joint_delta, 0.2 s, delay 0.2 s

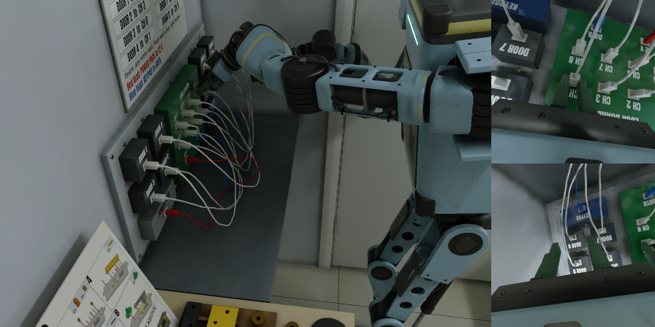R joints 11 18 -4 134 -1 -80 23, 456 -310 1023, 83 -15 -53, 18 98 0, 45. L joints 89 -18 -86 47 37 -71 72, 613 -147 1055, 71 -2 -70, 1 100 -1, 15. Torso joints 517. Base. Camera 265 961 1630, 17 -79 -59, -98 -17 -5

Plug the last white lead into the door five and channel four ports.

R499500500501499500500500 L498510497524485497517512 B500500500
